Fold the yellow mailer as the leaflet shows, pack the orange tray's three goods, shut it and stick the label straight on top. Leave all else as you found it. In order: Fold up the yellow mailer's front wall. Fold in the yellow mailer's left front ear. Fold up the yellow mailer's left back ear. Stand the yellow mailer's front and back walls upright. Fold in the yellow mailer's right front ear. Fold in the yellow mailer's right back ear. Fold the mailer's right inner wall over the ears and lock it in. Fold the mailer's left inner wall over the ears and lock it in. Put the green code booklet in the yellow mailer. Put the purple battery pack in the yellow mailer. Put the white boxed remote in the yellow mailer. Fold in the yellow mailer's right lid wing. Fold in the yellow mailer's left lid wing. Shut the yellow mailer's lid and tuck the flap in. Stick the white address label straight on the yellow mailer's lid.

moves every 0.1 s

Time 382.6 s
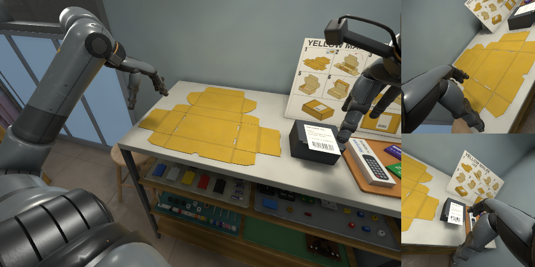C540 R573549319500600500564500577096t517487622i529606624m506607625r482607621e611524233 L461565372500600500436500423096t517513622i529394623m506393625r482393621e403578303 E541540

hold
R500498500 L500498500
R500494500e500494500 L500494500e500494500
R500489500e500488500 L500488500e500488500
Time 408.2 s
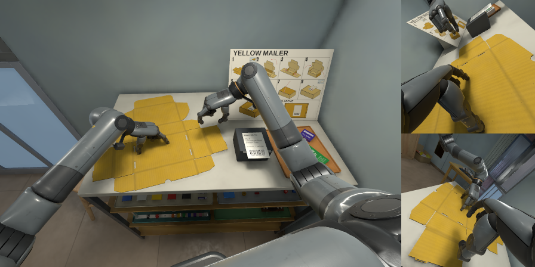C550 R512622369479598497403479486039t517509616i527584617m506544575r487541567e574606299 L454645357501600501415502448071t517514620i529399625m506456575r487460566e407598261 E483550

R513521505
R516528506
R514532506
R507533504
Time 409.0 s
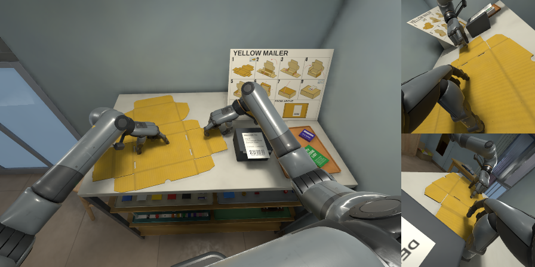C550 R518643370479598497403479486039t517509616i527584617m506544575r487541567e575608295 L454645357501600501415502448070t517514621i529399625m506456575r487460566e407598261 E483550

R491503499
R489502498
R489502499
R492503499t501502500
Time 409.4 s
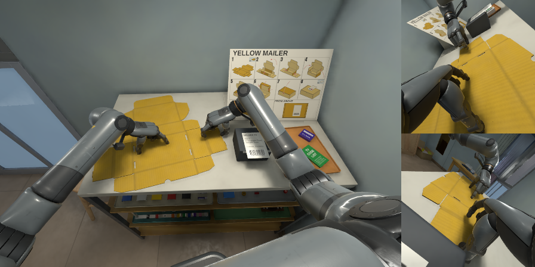C550 R515643370480598497403480486042t516505616i527584617m506544575r487541567e573609295 L453645357501600501415502448070t517514621i528400625m506456575r487460566e406598261 E483550

Rt501504500 Li499510502
Rt502505500
R494504500t502506499
Rt502506499 L498512498t500494501
R494503500t502507498
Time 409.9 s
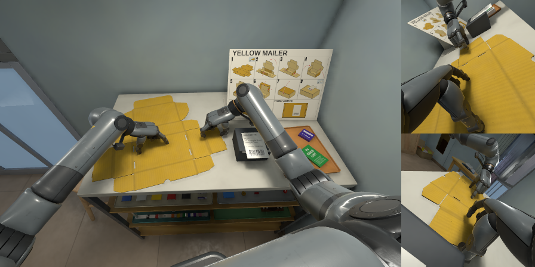C550 R514643370481598498403481486042t517506616i527584617m506544575r487541567e573609295 L453645357501600502415502448069t517514621i528401625m506456575r487460566e406598261 E483550

R493501499t502507498
R492498499t502507498
R492496499t502507498
R492493500t501507498 L499513498t501496501
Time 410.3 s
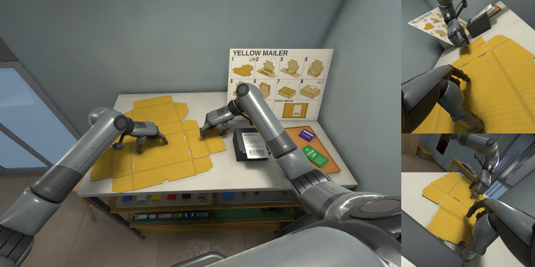C550 R514642369481598497403480486040t517507616i527584617m506544575r487541567e573609295 L453644357502600502415502448065t517512621i528404626m506456575r487460566e406598261 E483550

R492489500t501507498 L500513498
R489486499
R486484498
R484483497t501508497 L499513498
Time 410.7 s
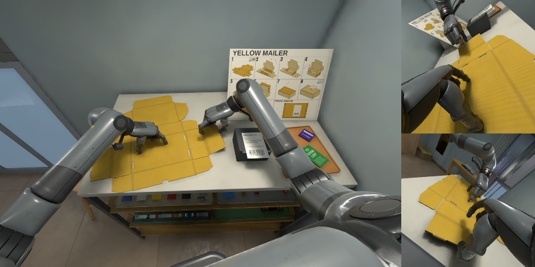C550 R512636369481598498403481486040t518507616i527584617m506544575r487541567e573608296 L453644357502600502415503448065t516512621i528405626m506456575r487460566e406598261 E483550

R482486497t500508497
R483490498 Lt502496501
R491494500t500507498 Li500504501
R501496502
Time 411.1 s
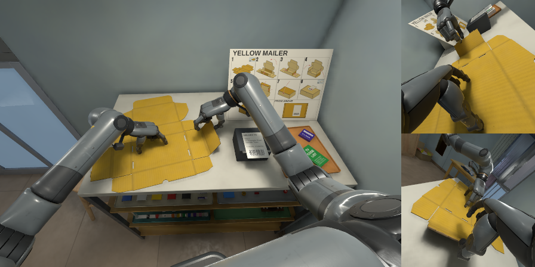C550 R508630368481598498403481486035t518513614i527584617m506544575r487541567e573608298 L453644357502600502415503448065t516512621i528405626m506456575r487460566e406598261 E483550

R508493504t499502500
R510487505t499496502
R505482503t499494502 L500513499i500504501
R499483501 Lt502497501
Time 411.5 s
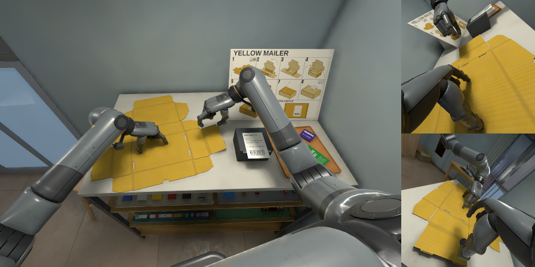C550 R512624368480598497403479486036t517511615i527584617m506544575r487541567e574606298 L454644357502600502415502448065t517511621i528405626m506456575r487460566e406598261 E483550

R497491501 Li500503500
L500513498499500500500i500502500
Li500501500
hold
L500513498i500501500
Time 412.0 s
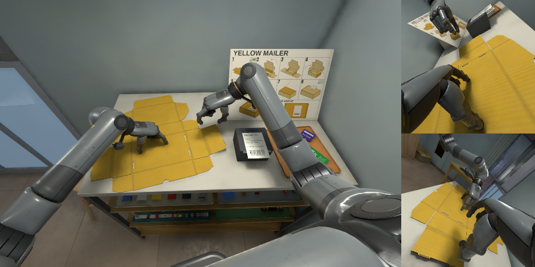C550 R511622368480598497403479486038t517509615i527584617m506544575r487541567e575606299 L454644357502600502415502448065t517511622i528404626m506456575r487460566e407598261 E483550

Li500501500
R499502502 L500513498i500500499
Li500499500
Li500500501
Li500501501
Li500501500
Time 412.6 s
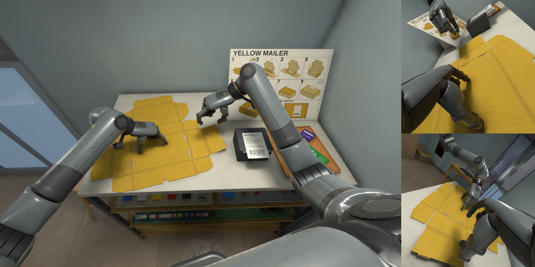C550 R511622368480598497403479486038t517509615i527584617m506544575r487541567e574606299 L453644357501600501415502448064t517511622i528404626m506456575r487460566e407598261 E483550

Lt502498500i500500499
Li500499499
hold
hold
Li500501501
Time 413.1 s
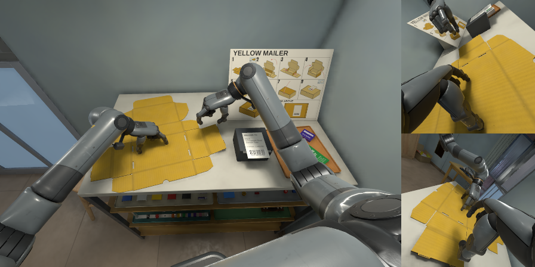C550 R511622368480598497403479486038t517509615i527584617m506544575r487541567e574606299 L453644357501600501414502448065t517511621i528403625m506456575r487460566e407598261 E483550

Li500502501
hold
hold
R490497499t500496505i500505506 L500502498t501486504i500504501
R478493496t501491508i501509508e489503501 L500489498t500483500i499507499
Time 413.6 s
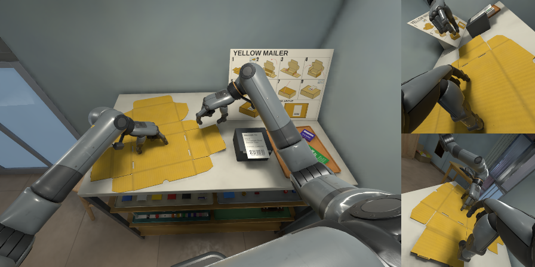C550 R509621368480598497403479486040t517508617i527585619m506544575r487541567e574606299 L453644356501600501414502448063t517509622i528404626m506456575r487460566e406598260 E483550

R465490491500500499500t500485507i501514506 L500472496501498499500t500482494i500508497
R456491487500499498500t500485502i501514501 L498461491502496499500i499505495
R451498485501499495500t500489499i501510499 L497467480503491497500t500497496i500503496
R449508487502499492500t501493498i501506499 L497478472504486495500t500490498i499510501m500500499r500500499
